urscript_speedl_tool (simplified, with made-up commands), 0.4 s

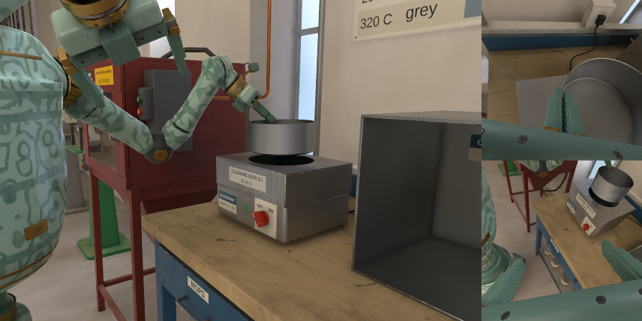R -138 -17 503, 8 61 79, 90 -38 20, 110. L 88 72 1073, 74 65 14, 21 -3 -98, 2. Camera 358, 0 18 98, 100 0 0

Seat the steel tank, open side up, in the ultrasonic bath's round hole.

right: speedl(in_tool([0.000, 0.000, 0.000, 0.00, 0.00, 0.00]), a=5)
right: rq_move(0)
left: speedl(in_tool([-0.038, 0.000, 0.035, 0.02, -0.06, 0.02]), a=5)
left: rq_move(255)
